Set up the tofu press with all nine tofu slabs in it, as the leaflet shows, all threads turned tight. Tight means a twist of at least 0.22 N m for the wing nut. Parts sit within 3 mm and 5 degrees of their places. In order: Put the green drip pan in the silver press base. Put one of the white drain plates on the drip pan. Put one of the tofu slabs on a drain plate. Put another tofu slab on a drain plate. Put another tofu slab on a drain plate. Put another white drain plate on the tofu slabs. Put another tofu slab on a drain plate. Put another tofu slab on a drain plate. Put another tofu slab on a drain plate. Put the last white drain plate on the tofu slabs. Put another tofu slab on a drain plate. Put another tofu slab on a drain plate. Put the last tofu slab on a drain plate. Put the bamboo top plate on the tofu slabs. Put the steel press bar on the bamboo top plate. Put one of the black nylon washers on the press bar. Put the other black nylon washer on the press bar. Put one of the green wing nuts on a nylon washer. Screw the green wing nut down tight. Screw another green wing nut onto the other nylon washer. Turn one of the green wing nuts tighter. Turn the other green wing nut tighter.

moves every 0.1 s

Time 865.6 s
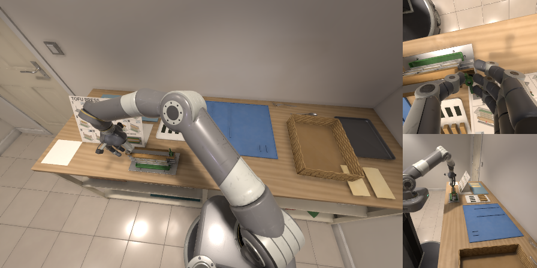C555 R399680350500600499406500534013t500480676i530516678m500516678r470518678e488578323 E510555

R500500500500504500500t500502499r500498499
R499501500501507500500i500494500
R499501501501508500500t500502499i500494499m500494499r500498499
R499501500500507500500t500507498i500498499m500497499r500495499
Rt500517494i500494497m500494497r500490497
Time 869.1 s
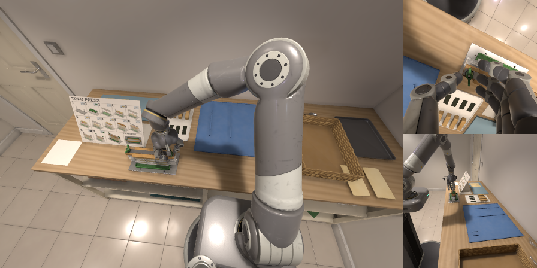C555 R460673344500600500404500473028t500473676i530524678m500524678r470525678e537546318 E510555

hold
R500508500500501500500t500504500i500497500m500496500r500496500
R500516500t500506498i500497499m500498499r500497499
R500518500500501500500t500503500i500497500m500498500r500497500
R500515500t500506498i500497499m500498499r500497499
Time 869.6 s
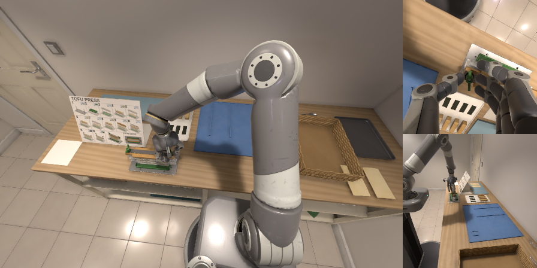C555 R460679344500600500403500474022t500477675i530522678m500522677r470522678e535549321 E510555

R500508500t500511497i500494499m500495499r500494499
Rt500501500i500499500m500500501r500499500
Rt500504499i500498500m500498500r500498500
Rt500494502i500503501m500501501r500502501
Rt500500502i500498501m500497501r500498501
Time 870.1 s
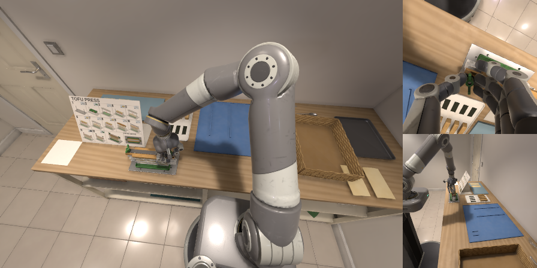C555 R460681344500600500403500474016t500481675i530519678m500520678r470519678e534550322 E510555

R500500500500504500500t500499501i500500501m500499500r500500501
R499500500500508500500t500508498i500495499m500496499r500496499
R498499500500511500500t500502499i500498499m500498499r500498499
R498499499500513500500t500507498i500495499m500496499r500495499
R498500499500515500500t500499500i500500501m500501500r500500501
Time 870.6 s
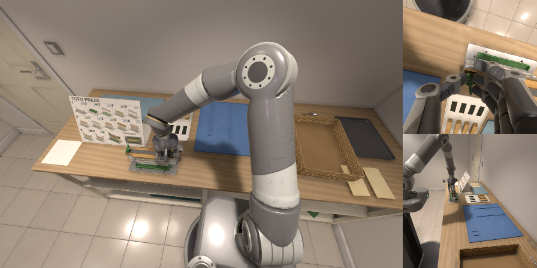C555 R460681344500600500400500493009t500484675i530515677m500516677r470516678e533549321 E510555

R498500500500516500500t500504499i500498500m500499500r500498500
R497500500500517500500r500498499
R497500500500517500500
R498500500500517500500m500499500
R498500500500517500500e498500500
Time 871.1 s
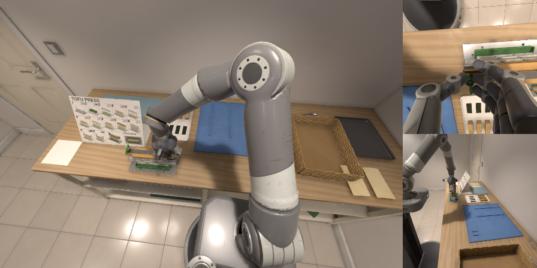C555 R459681345500600500403500525009t500484675i530514677m500516677r470517678e530548319 E510555

R497500501500517500500t500503499
R497500501500517500500t500502500
R497500501500517500500i500501500m500501500r500498500
R497500501500517500500t500501500
R498500501500517500500r500499500
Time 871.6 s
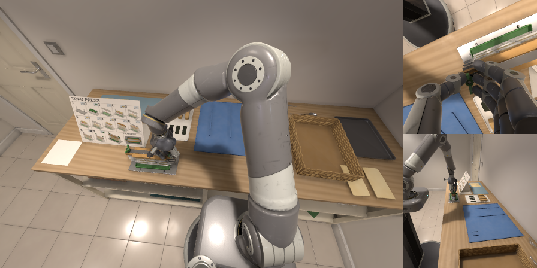C555 R457681345500600500416501555010t500483676i530515678m500516677r470517678e527548318 E510555

R498500502500517500500
R498500502500517500500
R498501502501517500500t500501499
R498501502501517500500
R498500502500517501500
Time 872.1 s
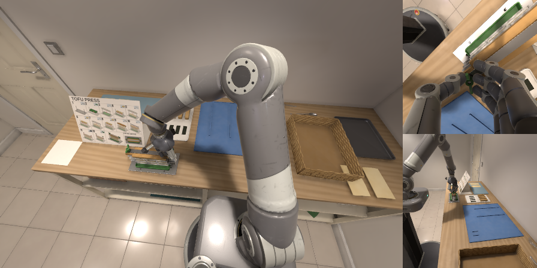C555 R456681346500600500438500579012t500481675i530515678m500516677r470517678e525547316 E510555

R499500502500517501500t500504499
R499500502500517500500t500506498i500499500m500499500r500497499
R498500502500517500500t500507498i500498500
R498500503500517500500
R499500503500517500500
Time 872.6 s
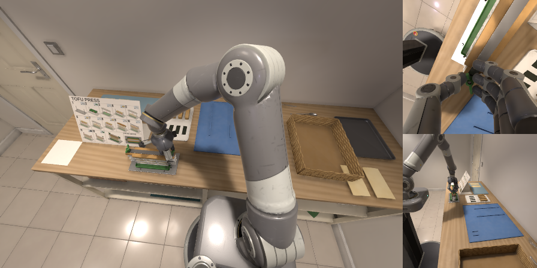C555 R456681347500600500467500594010t500483675i530513678m500515677r470517678e522546315 E510555

R499500503500517500500t500504499i500500499
R499500503500517500500t500503499i500501500r500498499
R499500503501517500500t500502499i500502500m500501500
R500500503501517500500t500502500e498500499
R500500503500517500500r500499500
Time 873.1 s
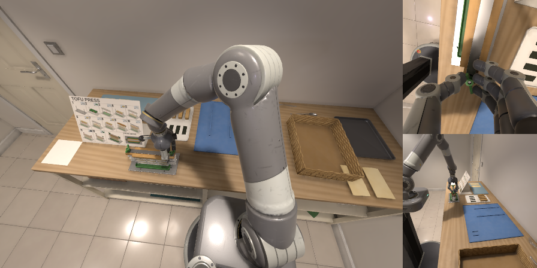C555 R456681348500600500498500600011t500482676i530515677m500516677r470517678e521546314 E510555

R500500503500517500500t500503499r500498499
R500500503500517500500
R500501503500517500500
R501501504500518500500
R501500504500518500500t500504499i500499500r500497499
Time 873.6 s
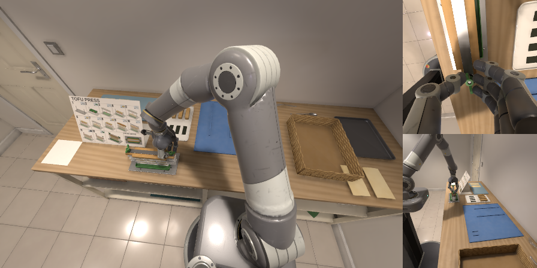C555 R456681349500600499531500595011t500482676i530515677m500516677r470517678e519545312 E510555

R501500503500517500500m500499500
R501500503501517500500t500505498
R502500503501517500500
R502500503500517500500
R502500504500517500500t500503499
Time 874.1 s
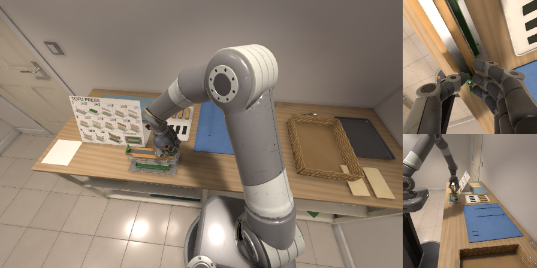C555 R457681350500600500560500580010t500483675i530514677m500515677r470517678e517544310 E510555

R502500503500517500500
R502500503500517500500
R502500503500517500500m500501500
R503500503500517499500
R503500503500517499500
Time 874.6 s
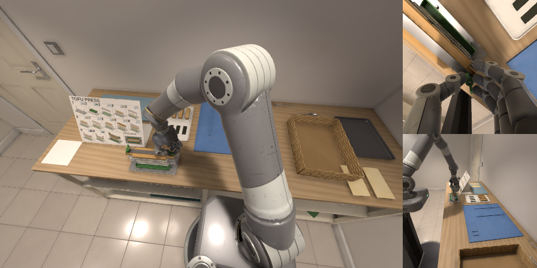C555 R457681351500600499582500557011t500482675i530514677m500516677r470517678e515544309 E510555

R503500503500517500500
R503500502501518500500t500504499
R504500502501518500500
R503500502500517500500e500500499
R504500502500517500500
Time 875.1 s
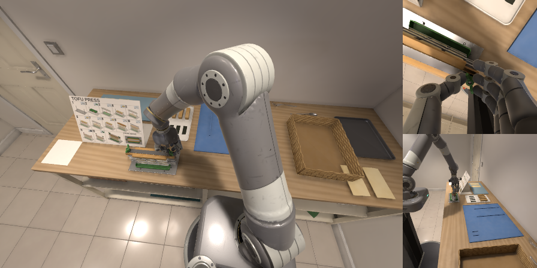C555 R458681352500600500596500527011t500482676i530514677m500516677r470518678e514543307 E510555

R504500502500517500500
R504500502500517500500
R503501502500513500500
R500500501500497500500m500499500
hold
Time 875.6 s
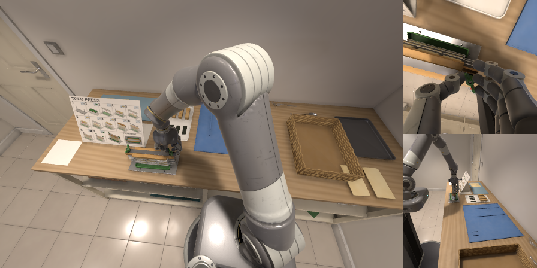C555 R458680351499600500599501516013t500480676i530514677m500516677r470522679e513542306 E510555

hold
R501500501r500492498
hold
Rt500508497i500499500m500499500r500491498
R502501502500503500500t500516493i500495498m500495498r500487496
R504501503500504499500t500524489i500491496m500491497r500482494
R504501503500505499500t500525488i500491496m500491496r500481493
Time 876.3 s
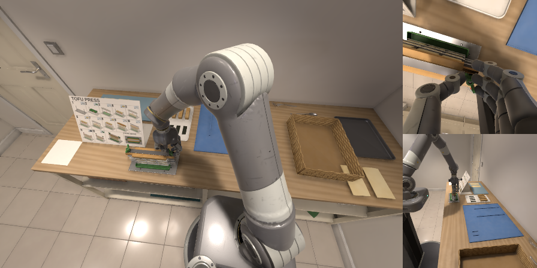C555 R459680352500600500599500514008t500481676i530510676m500512676r470522679e513543306 E510555

R504501503500505500500t500525488r500480493
Rm500495498
Rm500496499
hold
hold
R503501503501496500500t500513495m500498499r500489497
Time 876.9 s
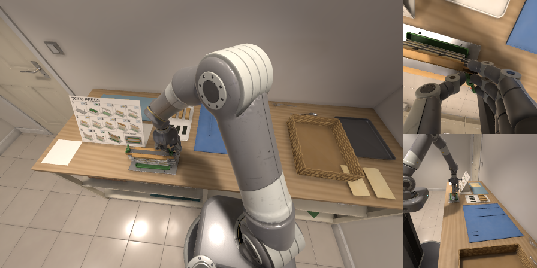C555 R459680352500600500599500512007t500481676i530504673m500511676r470523679e513543306 E510555

R502501503501488500500t500501500m500500499r500499500
R502501502500485500500t500498500i500502500m500502500r500502500
R501501502500484500500t500496500i500503500m500503500r500505500
R500501501500482500500t500496500i500505501m500505501r500507501
R499498500500483500500t500495500i500511502m500507501r500505500
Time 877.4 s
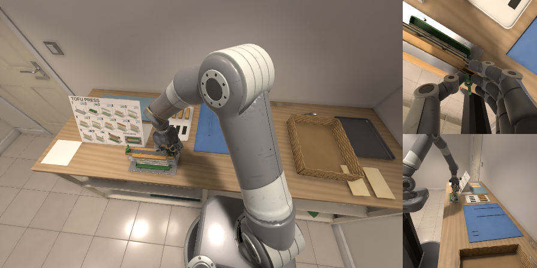C555 R458681352500600500591500541012t500478676i530507673m500513675r470525679e514543307 E510555

R500486499500490500500i500513503m500508502r500500499
R502474496t500497500i500512503m500508502
R510467487t500490500i500517503m500514502r500506499
R519467478t500482500i500522502m500520501r500515500
R527474470t500479500i500522502m500522501r500520500
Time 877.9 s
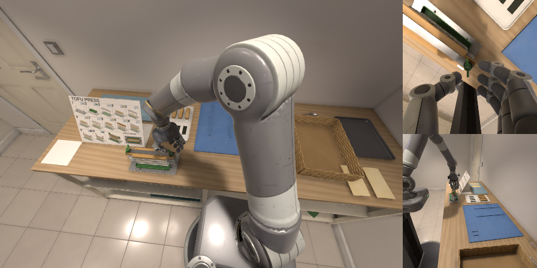C555 R462668347500600501587500549038t500468676i530528678m500529678r470531678e521535297 E510555

R532482464i500517501m500516500
R533486462i500510500
R532487464
R526489471
R519492479m500501500
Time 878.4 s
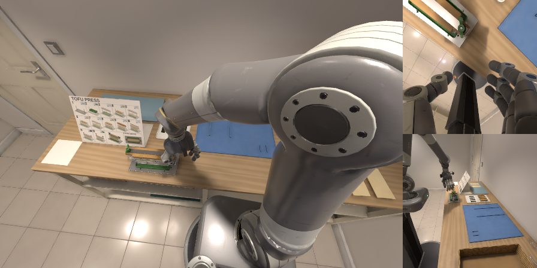C555 R479659329499600501587500549069t500453676i530545678m500545678r470546678e532525275 E510555

R509497489
hold
R500500500
hold
hold
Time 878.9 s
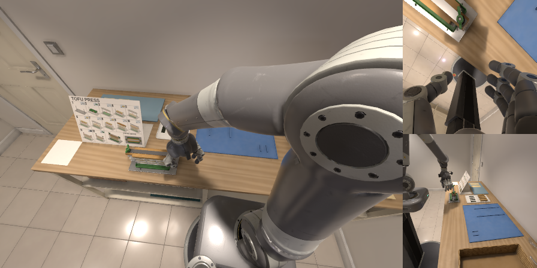C555 R481658325500600500587500549070t500453676i530546678m500545678r470546678e533524272 E510555

hold
hold
hold
hold
hold
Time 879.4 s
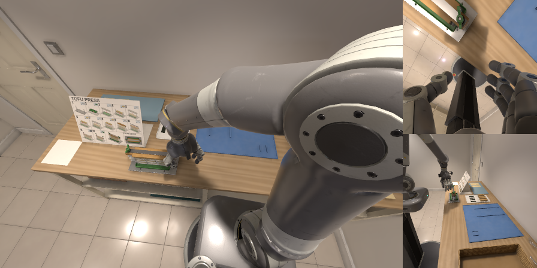C555 R481658325500600500587500549070t500453676i530546678m500545678r470546678e533524272 E510555

hold
hold
hold
hold
hold
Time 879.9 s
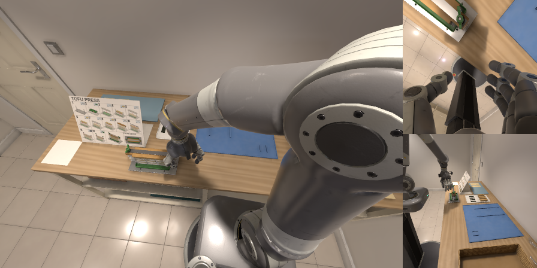C555 R481658325500600500587500549070t500453676i530546678m500545678r470546678e533524272 E510555

done
